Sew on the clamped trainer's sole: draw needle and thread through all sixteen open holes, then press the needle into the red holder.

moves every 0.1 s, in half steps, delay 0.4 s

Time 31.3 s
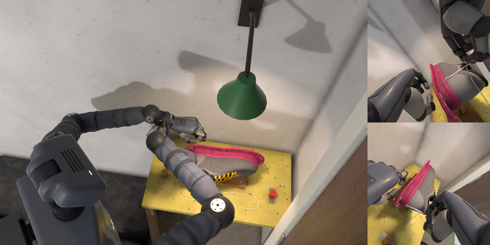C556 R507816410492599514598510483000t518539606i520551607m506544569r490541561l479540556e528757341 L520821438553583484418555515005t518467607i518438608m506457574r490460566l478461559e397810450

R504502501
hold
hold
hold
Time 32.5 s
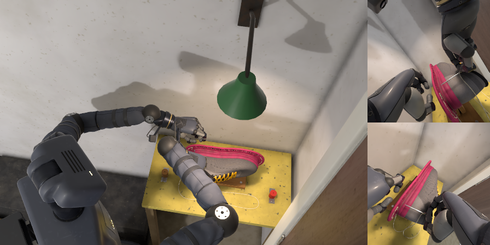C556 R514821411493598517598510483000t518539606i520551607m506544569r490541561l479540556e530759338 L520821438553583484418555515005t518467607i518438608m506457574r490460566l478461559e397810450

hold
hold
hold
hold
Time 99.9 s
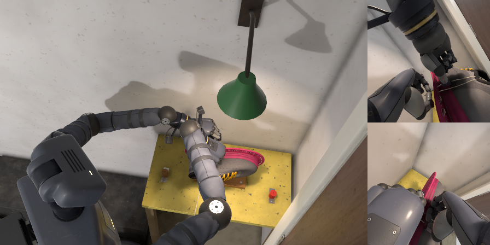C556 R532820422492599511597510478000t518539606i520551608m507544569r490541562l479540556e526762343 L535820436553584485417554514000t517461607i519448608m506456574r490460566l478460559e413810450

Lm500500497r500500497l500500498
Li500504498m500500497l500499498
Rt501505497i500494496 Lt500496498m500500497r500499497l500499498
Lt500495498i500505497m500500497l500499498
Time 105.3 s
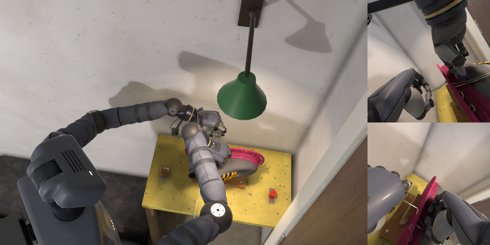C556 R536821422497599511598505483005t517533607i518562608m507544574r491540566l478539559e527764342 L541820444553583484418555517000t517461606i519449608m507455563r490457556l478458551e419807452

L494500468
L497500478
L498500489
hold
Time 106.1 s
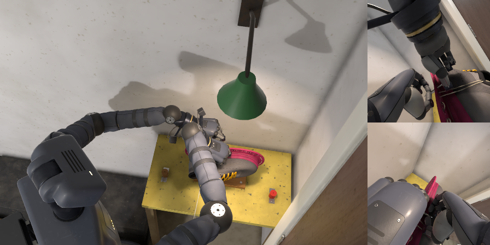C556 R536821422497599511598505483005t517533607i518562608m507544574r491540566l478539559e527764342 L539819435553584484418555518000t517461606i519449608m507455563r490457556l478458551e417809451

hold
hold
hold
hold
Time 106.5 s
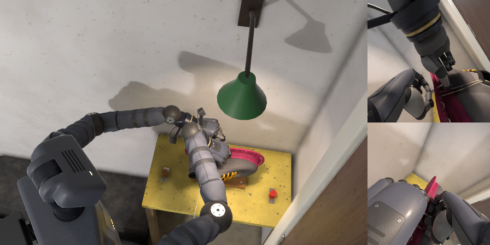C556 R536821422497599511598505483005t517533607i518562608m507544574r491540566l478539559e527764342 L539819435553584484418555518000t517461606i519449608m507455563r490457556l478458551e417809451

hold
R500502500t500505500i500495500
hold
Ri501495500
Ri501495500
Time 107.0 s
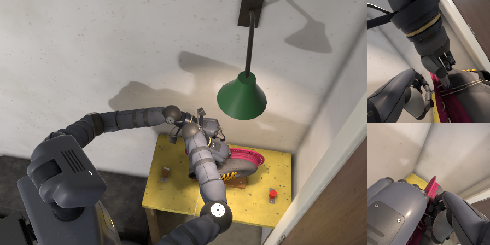C556 R536821422497599511598505483005t517533607i518562608m507544574r491540566l478539559e527764342 L539819435553584484418555518000t517461606i519449608m507455563r490457556l478458551e417809451

Ri501495500
Rt500501499i500495499
Rt500502500i500495499
Rt500501500i500499500 Lt501490494i503512491m500500499
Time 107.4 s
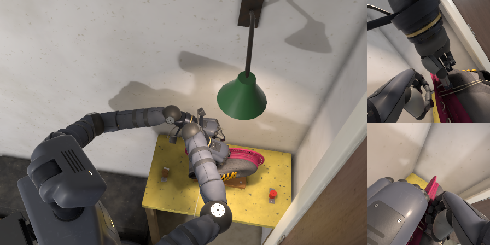C556 R536821422497599511598505483000t517537607i519556608m507544574r491540566l478539559e527764342 L539819435553584484418555518000t517461606i519449608m507455563r490457556l478458551e417809451

Rt500502499i500498499
Rt501505497i501495497m500500498r500500497l501500498
Ri501495497m500500497
Rm500500497l501500497
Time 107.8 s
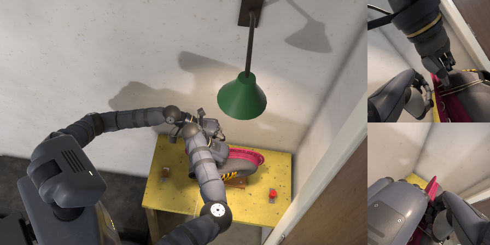C556 R536821422497599511598505483000t517538607i519552608m507544574r491540566l478539559e527764342 L539819435553584484418555518000t517461606i519449608m507455563r490457556l478458551e417809451

Rm500500497r500500497
Rm500500497l500500498
Rm500500497r499500497l500501498
Rr499501498
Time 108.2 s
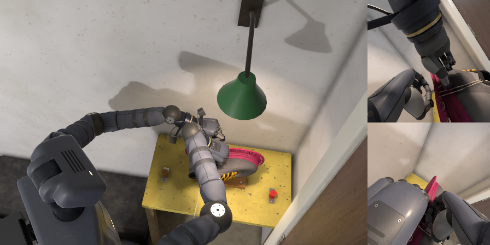C556 R536821422497599511598505483000t518539606i519551608m507544571r491540563l479539558e527764342 L539819435553584484418555518000t517461606i519449608m507455562r490457556l478458551e417809451

Rm500500498l500501499
hold
Rr500501499l500500499
hold
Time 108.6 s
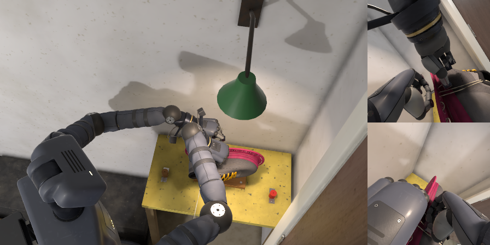C556 R536821422497599511598505483000t518539606i519551608m507544567r490541560l479540554e527764342 L539819435553584484418555518000t517461606i519449608m507455562r490457556l478458551e417809451

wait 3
Rm499500501r500500501l501500501 Lt501494497i502507495
Lt500499500i500501500
Rm500500502r500500502 Lt500501500i500499500
Rl500500501 Lt500503500i500497500
Lt500505500i499496500
Lt500508500i499490500m500501502r500501502l500501501
Rt500505498i501495497 Lt500504500i499492500m500501507
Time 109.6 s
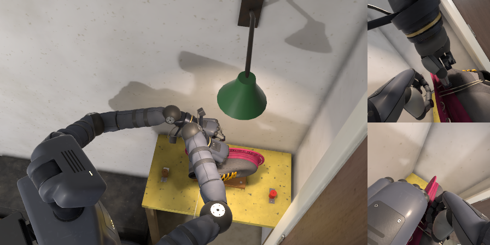C556 R536821422497599511598505483000t518539606i519551608m506544567r490541560l479540554e527764342 L539819435553584484418555518000t517461606i519449608m507455562r490457556l478458551e417809451

Rt500506497r500500499 Lm500501509r500502506l500502505
Rt501506497i502494496m500500499l500500499 Lm500501507r500501504l500501504
Rt501507497i502493496r500500498 Lm500500505
Rm500500498 Lr500500502l500500502
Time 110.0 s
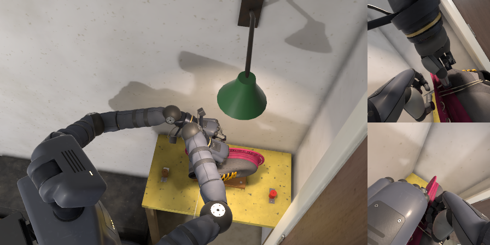C556 R536821422497599511598505483000t518539606i519551608m507544568r490542561l478540555e527764342 L539819435553584484418555518005t517468606i518440608m507456565r490458558l478459552e417809451

Rt499504498i496497498m500500499
R496498492m500500501r500500501 Lr500500502
R493498472t500504498l501500501 Lm500500501r500500502l501500502
R493500450 Lr500500502
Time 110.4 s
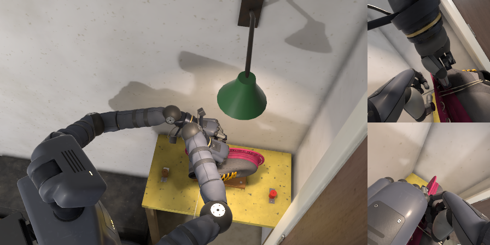C556 R536821422497599511598505483000t519539606i525550608m507544567r490541559l478540554e527764342 L539819435553584484418555518005t517468606i518438608m507457573r490459562l478460556e417809451

R490500427t502505498i501495497r500500501 Lr500500502
R489490419502500501500 Ll500501501
R489472424506500499500t502506497i501494496
R493448442513498500500e531474438 L503496500500498500500
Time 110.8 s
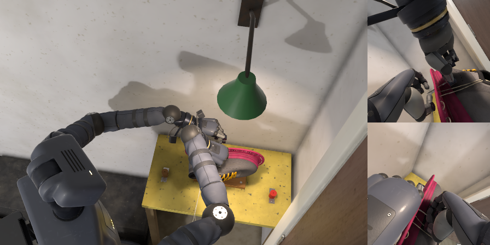C556 R535821417497599511598505483000t516539606i519551608m507544568r490541560l479540555e530764337 L539819435553584484418555518005t517468606i518438608m507457574r490459565l479460559e417809451

R499424462520498500500t502507496i501492495m500500499r500500498l500500499 L511488498497494500500
R502406474524500498500 L518490496497494500500
R506398479527500498500t502508495i501492494m500500498l500501498 L518506496
R506396479528500499500t501506497i497496497e514462448 L512516497500498500500
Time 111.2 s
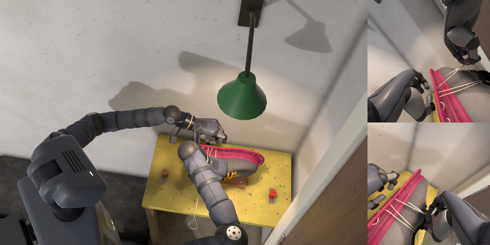C556 R533815401498599517599505484000t516539606i519551608m507544568r490541561l479540555e538762323 L539819435553584484418555517005t517468606i518438608m507457574r490459566l479461560e417809451

R504396481528498499500t501505498i497497498m500500501r500500501l500500501e511458448
R504396481527498498500
R503398480527500498500
R504396478530500497500
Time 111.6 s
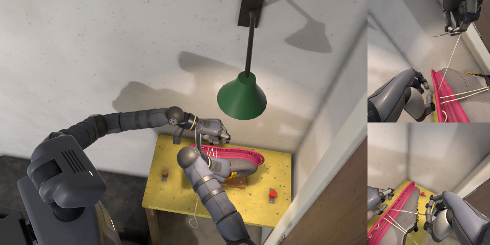C556 R534793397499593536599507485000t516539606i520551608m507544566r490541559l478541553e542755311 L543820435553584485418555514005t517468606i518438608m507457574r490459566l478461560e420810449

R505398476530498497500m499500502r500500501l501499501 L501500498
R504400471527500498500e501472453
R501402466527500498500e499470449
R498404459528500496500e497474445
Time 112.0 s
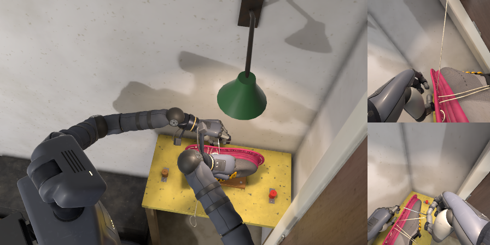C556 R535770394500583555599508488000t516539606i519551609m507544568r490541560l478540555e544748300 L543820435553583485418555514005t517468606i518438608m507457574r490459566l478461560e421811449

R499406452526500495500
R500408447526500495500
R499412444525500496500
R498412443525498496500
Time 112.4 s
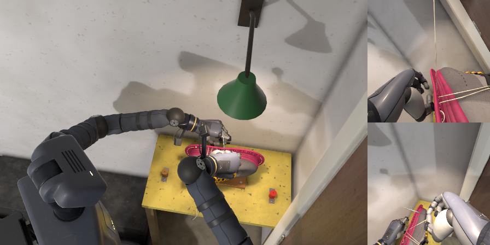C556 R535748387502570571599508489000t516539606i519551609m506543569r490541561l479539556e544743289 L543820435553583485418555514005t517468606i518438608m507457574r490459566l478461560e421811449

R498410443526498495500
R498410443526500495500e485488446
R497412445525500496500e485488451
R497412445525500496500e485492456
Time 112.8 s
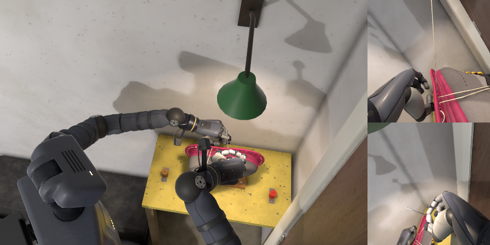C556 R535728376504555583599507491000t516539606i519551609m506543569r490541561l479539556e542740277 L543820434553583485418555514005t517468606i518438608m507457574r490459566l478461560e421811449

R498412446525500496500e484490461
R498412446526500495500
R499412444526500495500
R499412444525500496500
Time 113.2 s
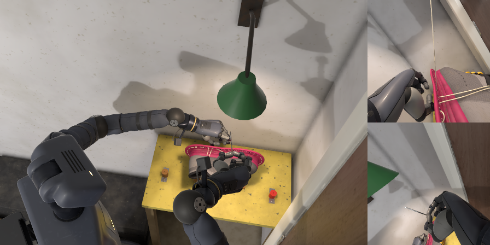C556 R535708364505538592600505492000t516539606i519551609m506543569r490541561l479539556e539738266 L543820434553583485418555514005t517468606i518438608m507457574r490459566l478461560e421811449

R498410446525500496500
R497412448526500495500
R497414448526500495500
R498412446526500495500e488486483
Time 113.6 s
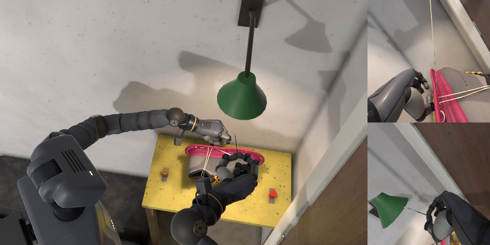C556 R534688352506519598600503493000t516539606i519551609m506543569r490541561l479539556e536736260 L543820434553583485418555514005t517468606i518438608m507457574r490459566l478461560e421811449

R498412446526500495500
R498412446526500495500
R499412449525500496500
R499412449525500496500
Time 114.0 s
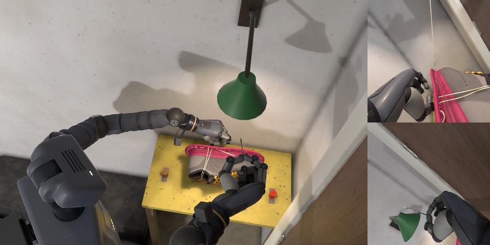C556 R534668341506500600600501494000t516539606i519551609m506543569r490541561l479539556e534734256 L543820434553583485418555514005t517468606i518438608m507457574r490459566l478461560e421811449

R499412449526502495500
R497412448528502496500
R498412446528500496500
R497412448526500495500e490470507
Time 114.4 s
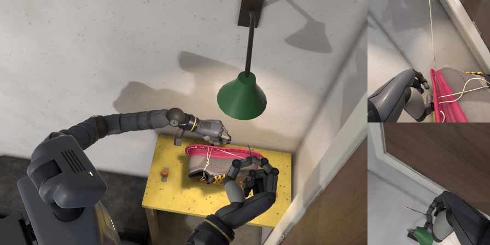C556 R534648329506481598600499494000t516539606i519551609m506543569r490541561l479539556e533729257 L543820434553583485418555514005t517468606i518438608m507457574r490459566l478461560e421811449

R499412449526500495500
R499412449528500496500
R497412450529500494500
R497412450529500494500
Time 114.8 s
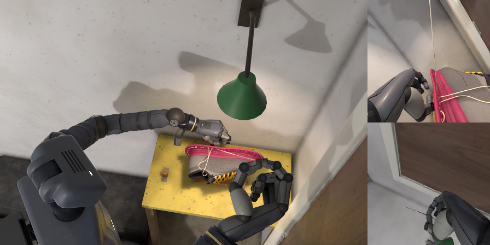C556 R533628317505461592600497493000t516539606i519551609m506543569r490541561l479539556e531723259 L543820434553583485418555514005t517468606i518438608m507457574r490459566l478461560e421811449

R499412452531500496500
R499416452531502496500e482462517
R498422456531502496500e481464516
R499434462525500496500
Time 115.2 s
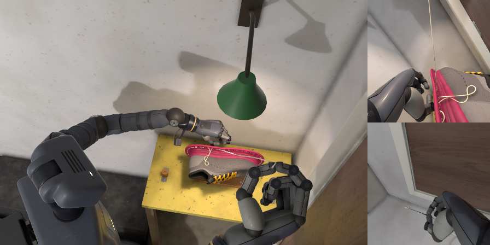C556 R533606305503441581600495493000t516539606i519551609m506543569r490541561l479539556e528714264 L543820434553583485418555514005t517468606i518438608m507457574r490459566l478461560e421811449

R500454473518500496500
R499472484511500498500
R500488493506500499500
hold
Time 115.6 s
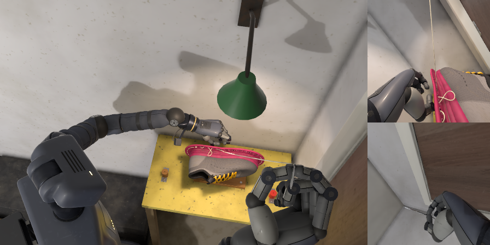C556 R533591296501427569599493491000t516539606i519551609m506543569r490541561l479539556e524706268 L543820434553583485418555514005t517468606i518438608m507457574r490459566l478461560e421811449

hold
R500500500
hold
hold
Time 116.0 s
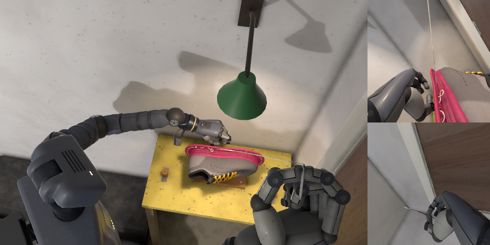C556 R533587294500424565599493491000t516539606i519551609m506543569r490541561l479539556e523704269 L543820434553583485418555514005t517468606i518438608m507457574r490459566l478461560e421811449

hold
hold
hold
hold
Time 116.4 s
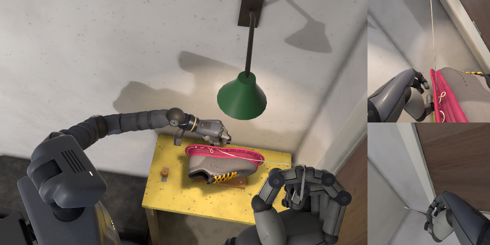C556 R533587294500424565599493491000t516539606i519551609m506543569r490541561l479539556e523704269 L543820434553583485418555514005t517468606i518438608m507457574r490459566l478461560e421811449

hold
hold
hold
hold
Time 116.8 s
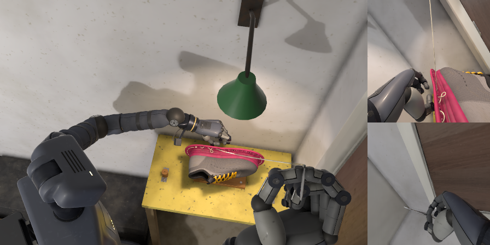C556 R533587294500424565599493491000t516539606i519551609m506543569r490541561l479539556e523704269 L543820434553583485418555514005t517468606i518438608m507457574r490459566l478461560e421811449

hold
hold
hold
R498498499
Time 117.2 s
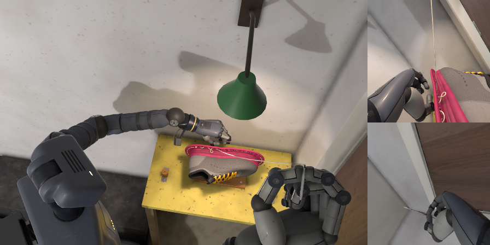C556 R533587294500424565599493491000t516539606i519551609m506543569r490541561l479539556e523704269 L543820434553583485418555514005t517468606i518438608m507457574r490459566l478461560e421811449

R499490494504500501500
R498478489508500499500
R498468483512500497500
R497464480515500496500
R499468482514500498500
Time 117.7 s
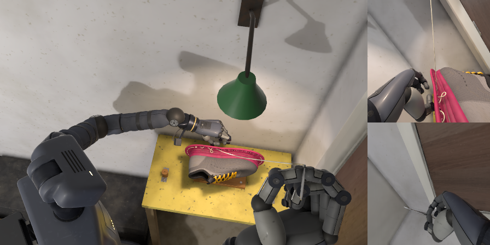C556 R533586293500424565599493491000t516539606i519551609m506543569r490541561l479539556e523704269 L543820434553583485418555514005t517468606i518438608m507457574r490459566l478461560e421811449

R498476486511500498500
R499488492
R500496497
hold
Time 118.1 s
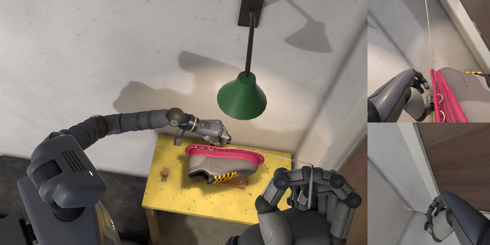C556 R533580290499418557599492490000t516539606i519551609m506543569r490541561l479539556e520700272 L543820434553583485418555514005t517468606i518438608m507457574r490459566l478461560e421811449

hold
hold
hold
hold
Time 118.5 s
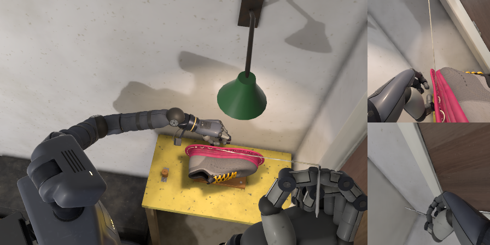C556 R533577288499416554599492490000t516539606i519551609m506543569r490541561l479539556e519699272 L543820434553583485418555514005t517468606i518438608m507457574r490459566l478461560e421811449

R498498496
hold
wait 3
R498516509494500501500
R498534519488500503500
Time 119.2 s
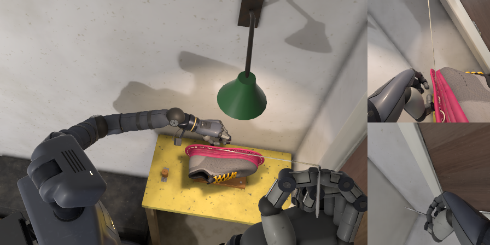C556 R533577288499416554599492490000t516539606i519551609m506543569r490541561l479539556e519699272 L543820434553583485418555514005t517468606i518438608m507457574r490459566l478461560e421811449

R501554528479500504500e521532476
R502572537472500504500
R504584545466500505500
R503588550465500506500
R499588552466500505500
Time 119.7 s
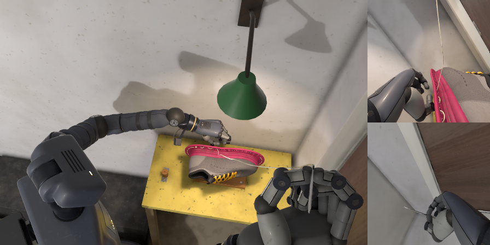C556 R532584292500421561599493491000t516539606i519551609m506543569r490541561l479539556e522703270 L543820434553583485418555514005t517468606i518438608m507457574r490459566l478461560e421811449

R499588552466500505500e515540474
R500588553469500504500e512538474
R500588550471500506500
R501588551472498504500
